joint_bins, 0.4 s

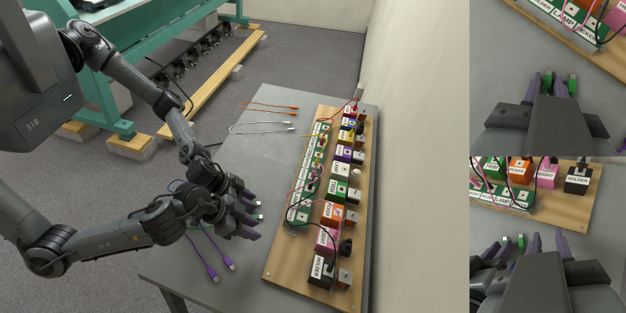R joints 35 11 -19 85 -45 -62 50, 691 -105 87, 67 22 -71, 32 -95 0, 30. L joints 46 9 -63 76 -1 -81 77, 660 34 18, 67 23 -70, 32 -95 0, 30. Torso joints 388. Base. Camera 739 -495 734, -18 70 -69, 97 24 0

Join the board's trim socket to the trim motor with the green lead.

128 128 128 128 128 128 128 81 128 128 127 128 128 128 128 4 128 128 128 128
